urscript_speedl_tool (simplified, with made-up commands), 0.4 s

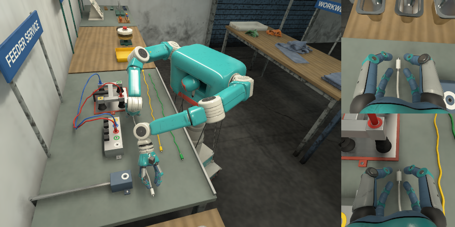R -176 733 902, -20 73 66, 83 48 -29, 37, tips 0 -25 123, 25 0 123, 0 25 123, -25 0 123. L -25 724 434, 22 73 -65, -50 -49 -72, 37, tips 0 25 123, 25 0 123, 0 -25 123, -26 0 123. Base. Camera 782, 4 63 77, 100 -7 0

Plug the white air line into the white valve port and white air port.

right: speedl(in_tool([-0.001, 0.003, 0.008, 0.00, 0.00, 0.00]), a=5)
right: rq_move(179)
right: set_thumb([0.000, 0.000, 0.000])
right: set_index([0.000, 0.000, 0.000])
right: set_middle([0.000, 0.000, 0.000])
right: set_ring([0.000, 0.000, 0.000])
left: speedl(in_tool([-0.004, -0.003, 0.007, 0.00, 0.00, 0.00]), a=5)
left: rq_move(180)
left: set_thumb([0.000, 0.000, 0.000])
left: set_index([0.000, 0.000, 0.000])
left: set_middle([0.000, 0.000, 0.000])
left: set_ring([0.000, 0.000, 0.000])
set_base([0.000, 0.000, 0.000])
